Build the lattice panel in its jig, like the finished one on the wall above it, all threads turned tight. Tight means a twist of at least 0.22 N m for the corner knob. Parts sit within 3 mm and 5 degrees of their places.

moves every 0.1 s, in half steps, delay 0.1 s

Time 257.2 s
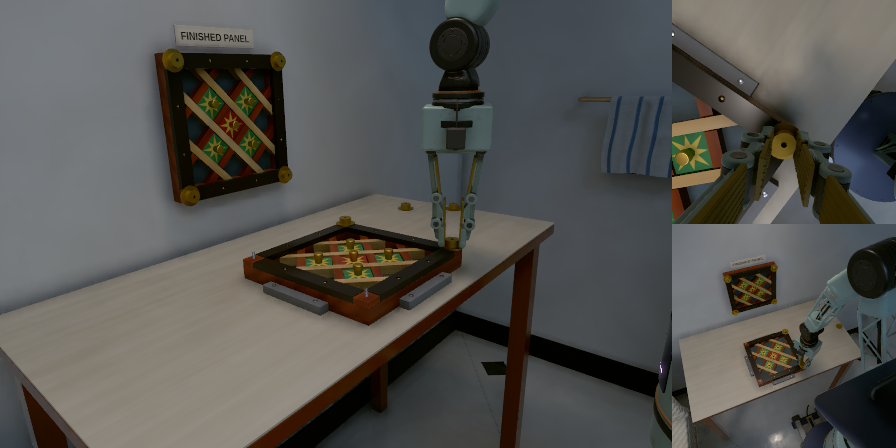C517 R554572467500600500594500467025e591377444

R500500500500584500500
R500500500500584500500
R500500500500582500500
R500500500500582500500
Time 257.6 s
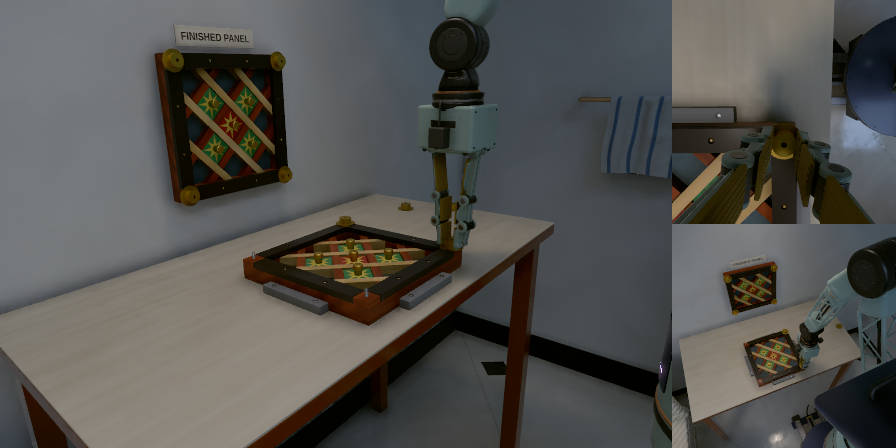C517 R554572467500600500564500423025e591377444

R500500500500582500500
R500500500500584500500
R500500500500584500500
R500500500500582500500
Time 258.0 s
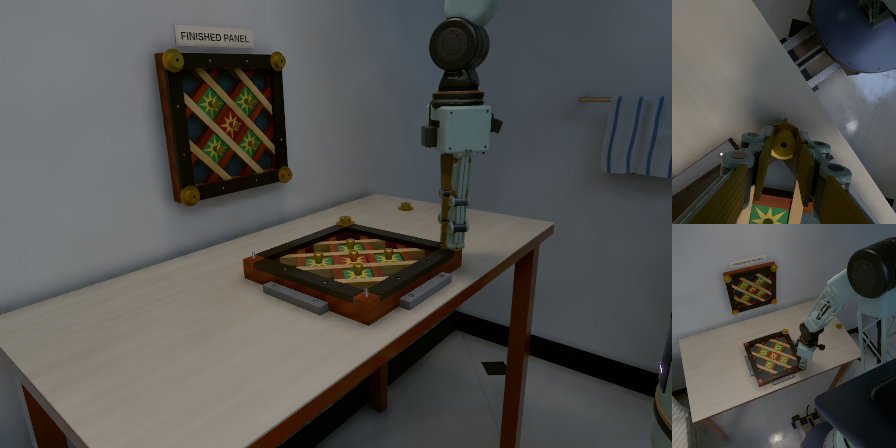C517 R554572467500600500501500400025e591377444

R500500500500582500500
R500500500500582500500
R500500500500584500500
R500500500500584500500
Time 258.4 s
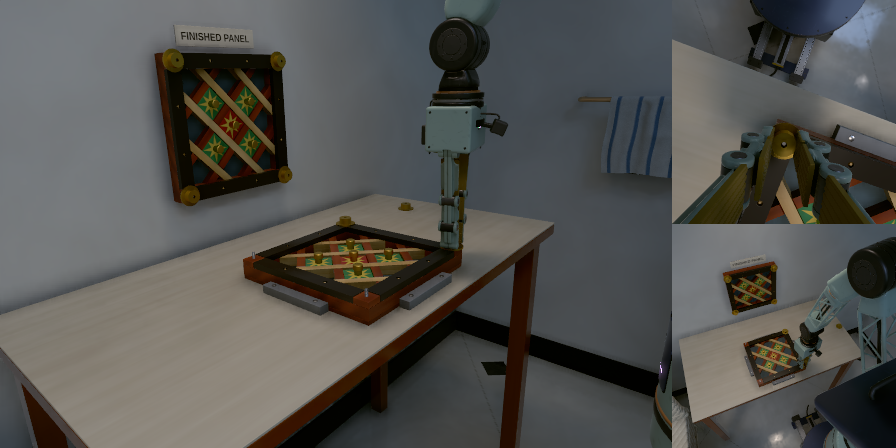C517 R554572467500600500444500417025e591377444

R500500500500582500500
R500500500500582500500
R500500500500582500500
R500500500500584500500
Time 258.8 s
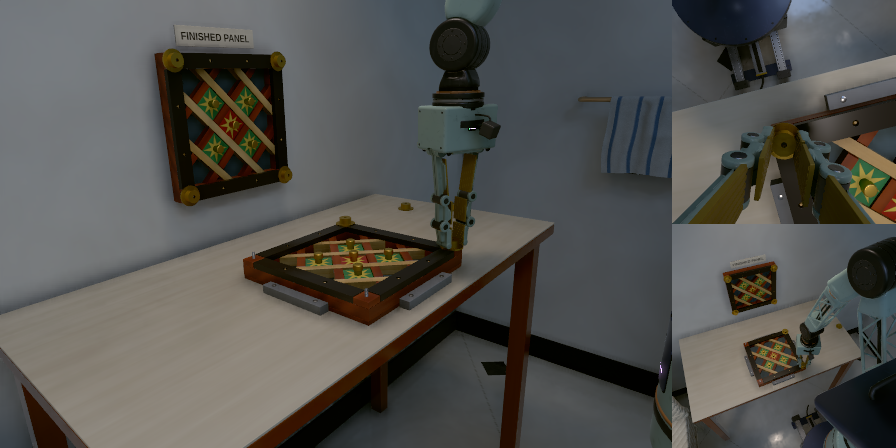C517 R554572467500600500407500463025e591377444

R500500500500584500500
R500500500500584500500
R500500500500582500500
R500500500500582500500
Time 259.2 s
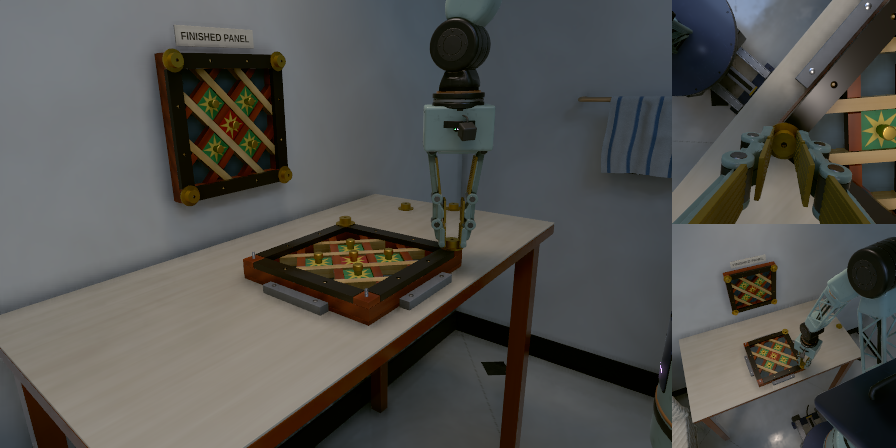C517 R554572467500600500403500523025e591377444

R500500500500582500500
R500500500500584500500
R500500500500584500500
R500500500500582500500
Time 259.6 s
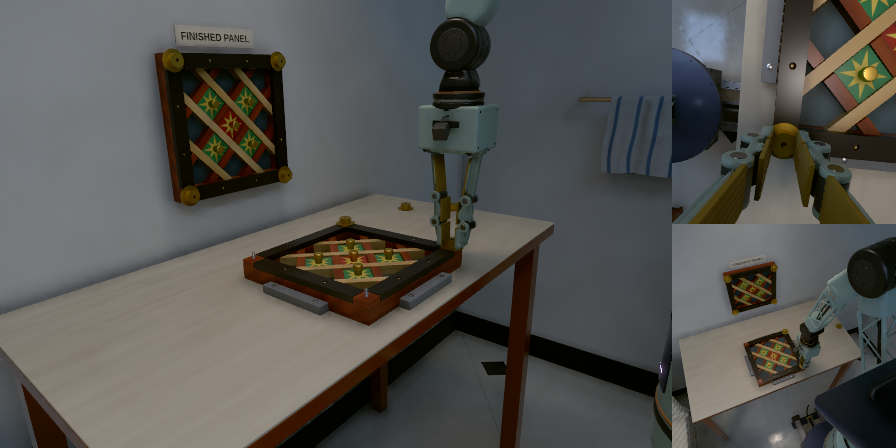C517 R554572467500600500434500575025e591377444

R500500500500582500500
R500500500500582500500
R500500500500584500500
R500500500500582500500
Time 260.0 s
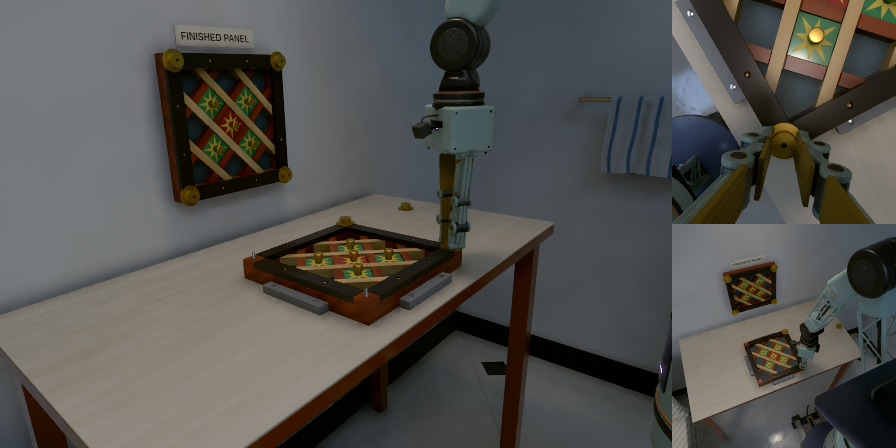C517 R554572467500600500487500599025e591377444

R500500500500570500500
R500500500500554500500
R500500500500532500500
R500500500500512500511
